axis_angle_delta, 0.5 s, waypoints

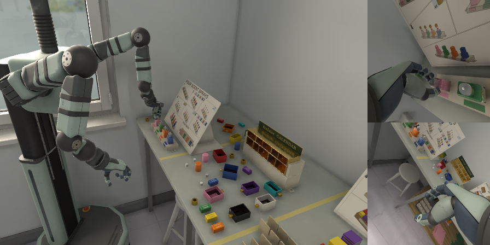R 383 -239 100, 0 -1 -100, 74 68 -1, 48, tips 13 9 105, 20 69 105, 6 70 105, -8 33 55. L 390 349 81, 0 0 -100, -15 -99 0, 27, tips 13 -19 105, 20 -59 106, 6 -59 105, -9 -34 56. Base. Camera 710 -904 708, -11 88 -46, 99 14 2

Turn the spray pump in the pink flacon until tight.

right position: 0.0 0.0 0.0; gripper: 4.8; thumb: 0.0 0.0 0.0; index: 0.0 -0.1 0.0; middle: 0.0 0.0 0.0; ring: 0.0 0.0 0.0
left position: 0.1 0.1 0.0; rotation: 0.01 0.04 -1.00 0.9; gripper: 0.0; thumb: 0.0 -1.0 -0.1; index: -0.1 1.1 -0.1; middle: 0.0 0.8 0.0; ring: 0.0 0.0 -0.1
base: 0.0 0.0 0.0
